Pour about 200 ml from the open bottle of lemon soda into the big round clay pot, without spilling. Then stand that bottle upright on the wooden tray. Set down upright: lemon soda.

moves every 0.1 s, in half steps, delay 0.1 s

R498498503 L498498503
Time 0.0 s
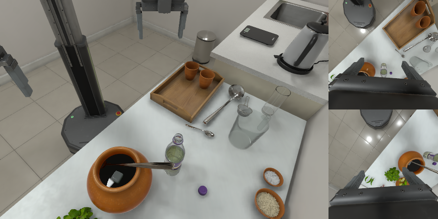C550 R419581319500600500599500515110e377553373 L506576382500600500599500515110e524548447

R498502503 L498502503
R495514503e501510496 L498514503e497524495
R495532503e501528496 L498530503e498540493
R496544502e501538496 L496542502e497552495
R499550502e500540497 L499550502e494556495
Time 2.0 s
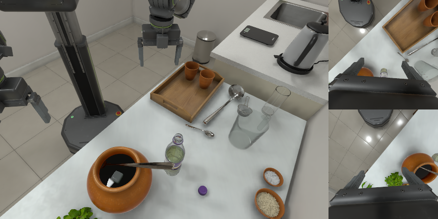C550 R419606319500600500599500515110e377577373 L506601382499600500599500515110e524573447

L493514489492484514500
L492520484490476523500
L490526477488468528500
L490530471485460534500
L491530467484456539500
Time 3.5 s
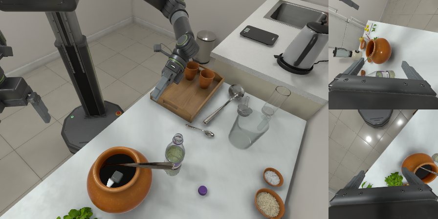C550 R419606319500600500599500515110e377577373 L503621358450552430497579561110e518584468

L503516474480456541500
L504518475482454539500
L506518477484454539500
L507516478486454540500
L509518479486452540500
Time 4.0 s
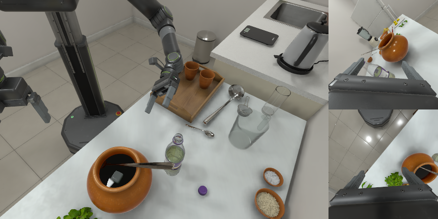C550 R419606319500600500599500515110e377577373 L505626350472523407445575535110e506599472

L509520479488452541500
L509522479490454541500
L510522477492454542500
L512526479495454542500
L511530480496454543500
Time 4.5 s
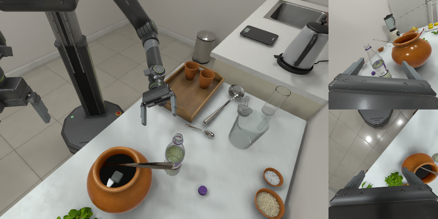C550 R419606319500600500599500515110e377577373 L508633344510510401412547496110e489614470

L511530480498456544500
L511532483499458543500
L508532483502460540500
L504528488502468532500
L502522491502476527500
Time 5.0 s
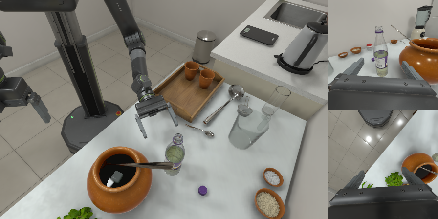C550 R419606319500600500599500515110e377577373 L511642338542520412409510459110e474622460

L501514496501482518500
L498506499500490510500
L497500500500496503500
hold
hold
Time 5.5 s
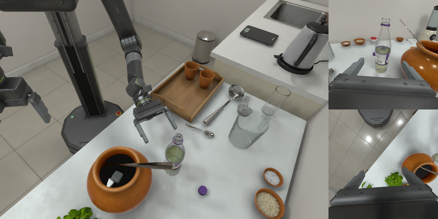C550 R419606319500600500599500515110e377577373 L511645337549526417414500449110e470624455

hold
hold
hold
L498494503
hold
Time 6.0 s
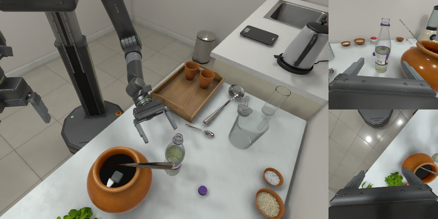C550 R419606319500600500599500515110e377577373 L511645337549526417414500449110e470624455

hold
L497498500500500500497
L503500492
L512504482
L526510462
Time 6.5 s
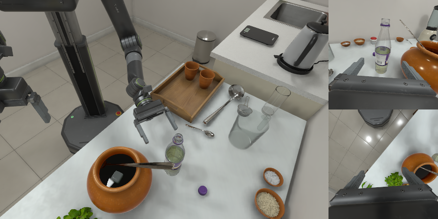C550 R419606319500600500599500515110e377577373 L512645336549526417414500449110e471624454

L538516443500500500497
L544518432500500500497
L542518431
L532514444500500500497
L521510461
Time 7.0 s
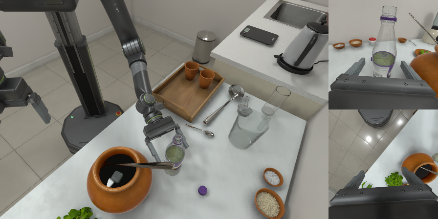C550 R419606318500600500599500515110e377577373 L523651319549526417414500449101e476620436

R496498505 L513506477500500500497
L507500488
L502498494500500500497
hold
L496496502500500500497
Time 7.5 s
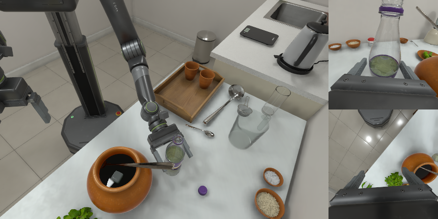C550 R419606319500600500599500515110e377578373 L526653314549526417414500449095e477616426

hold
L496494505500500500497
hold
L498496503500500500497
hold
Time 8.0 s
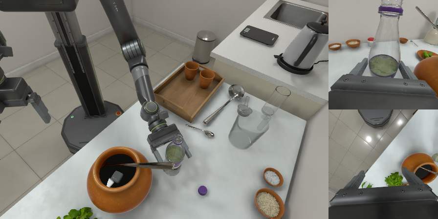C550 R419606319500600500599500515110e377577373 L526653314549526417414500449086e477616427

L499494502500500500497
hold
L498494503500500500497
hold
L498496503500500500497
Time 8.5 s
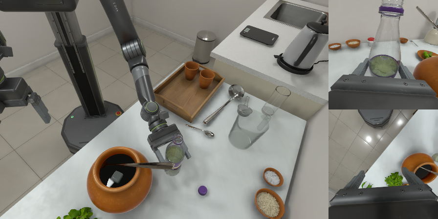C550 R419606319500600500599500515110e377577373 L526653314549526417414499449080e477616426

hold
L496494502500500500497
hold
L498496503500500500497
hold
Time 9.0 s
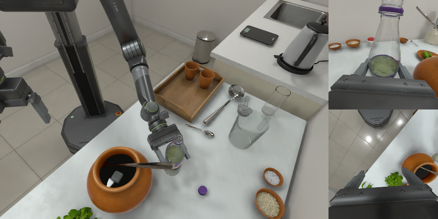C550 R419606319500600500599500515110e377577373 L526653314549526417414499449071e477616426

L498494503501500498497
hold
L498496503500500500497
L498496503
L498494503500500500497
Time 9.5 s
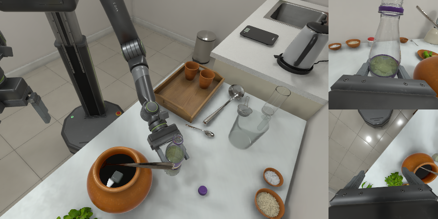C550 R419606319500600500599500515110e377577373 L526653314549526417414500449065e477616427

hold
L498494503498500499497
hold
L496496502500500500500
L496496502500500500497
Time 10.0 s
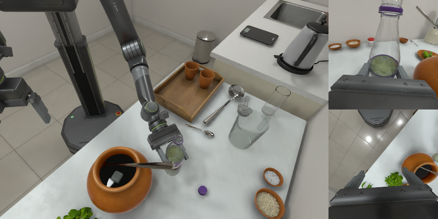C550 R419606319500600500599500515110e377577373 L526653314549526417414500449060e477616427

hold
L498496503500500500497
hold
L498494503500500500497
L498488503
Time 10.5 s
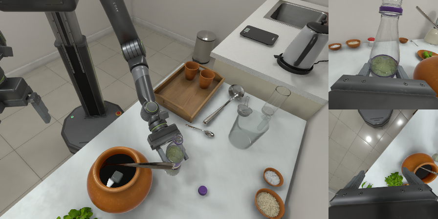C550 R419606319500600500599500515110e377577373 L526653314549526417414500449058e477616426

L498480503500500500497
L500462503
L502448504498500499497
L505442507
L508446506500500500500
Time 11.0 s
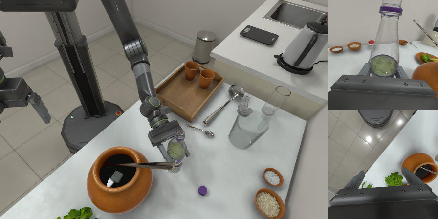C550 R419606318500600500599500515110e377578373 L527647314549526417414500449057e479616429

L508462506
L505476504
hold
hold
hold
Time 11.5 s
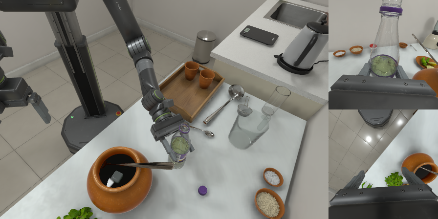C550 R419606319500600500599500515110e377578373 L529639315549526417414500449057e482615431

hold
L496492505501498496500
L495490506505496491500
L491488508510494485497
L487486510515494478500
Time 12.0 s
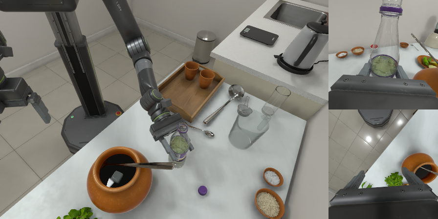C550 R419606319500600500599500515110e377578373 L529638315552526419415505447057e482616431

L484484513519492477500
L482484516521490473500
L481484518522488472500
L478484518521488473500
L478484518521490473500
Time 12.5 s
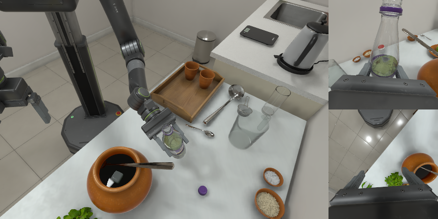C550 R419606319500600500599500515110e377578373 L525635319566527429425535444057e475618431

L477486520523490475500
L475486521524488476500
L474486520524488476500
L475486518524490476500
L473488517524490476500
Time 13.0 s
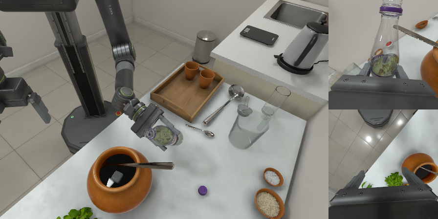C550 R419606319500600500599500515110e377577373 L519632324578524443442564448057e466621429

L472488516526490477500
L473490514526490477500
L473490512526490477500
L473490509527488478500
L471490505529488480500
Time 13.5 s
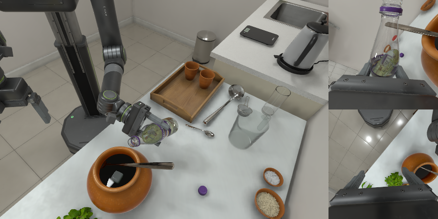C550 R419606319500600500599500515110e377577373 L513631327587519455461583461057e456622425

L473492502529490480500
L476492498525490482500
L478492495522492485500
L484494498517494488500
L488496498511496493500
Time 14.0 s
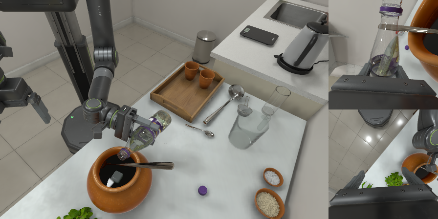C550 R419606319500600500599500515110e377577373 L506629326594512469481597482057e449620418

hold
hold
hold
L498496503501500498500
hold
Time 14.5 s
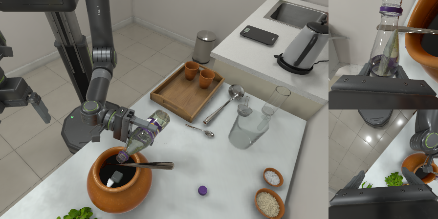C550 R419606319500600500599500515110e377577373 L505629326595512470483597485057e448619416

hold
hold
hold
hold
hold
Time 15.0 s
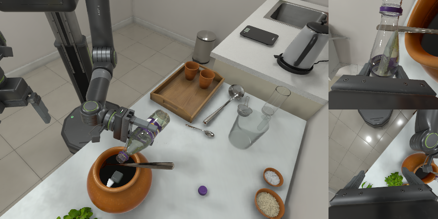C550 R419606319500600500599500515110e377577373 L505629326595512470484598486057e448619416

hold
hold
hold
hold
hold
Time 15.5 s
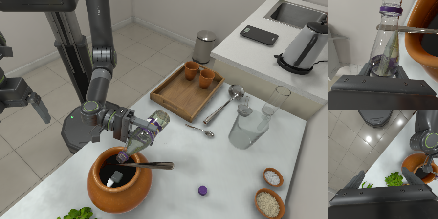C550 R419606319500600500599500515110e377577373 L505629326595512470484598486057e448619416

hold
hold
hold
L498492503507500498500
L499490504513500493500
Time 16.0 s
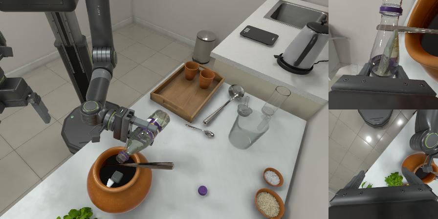C550 R419606319500600500599500515110e377577373 L505629326595512470484598486057e448619416

L500486503517500488500
L499486504520500488500
L498486503515500491500
L496490502507500495500
L496492502502500497500
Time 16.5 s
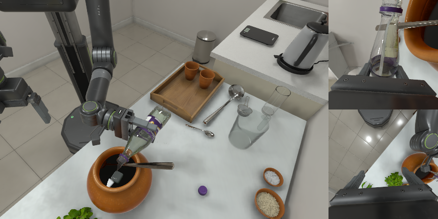C550 R419606319500600500599500515110e377577373 L505627326596508472492600500057e448619415

hold
L498496503503500500500
hold
L499494502501500498500
hold
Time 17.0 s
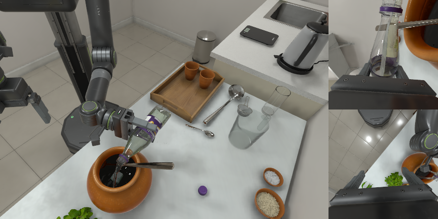C550 R419606319500600500599500515110e377577373 L505627326596508472493600502057e448619415

L498494503501500498500
hold
L496494502501500498500
hold
L496494502501500498500
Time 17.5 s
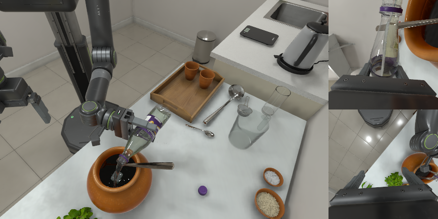C550 R419606319500600500599500515110e377577373 L505626326596507472494600503057e448619415

hold
L498494503503500500500
hold
L499496502501500498500
L499496502
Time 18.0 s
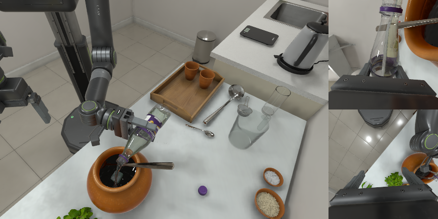C550 R419606319500600500599500515110e377577373 L505626326596507472494600505057e448619415

L496494502501500498500
L496494502
L498494503501500498500
L498494503
L498494503501500498500
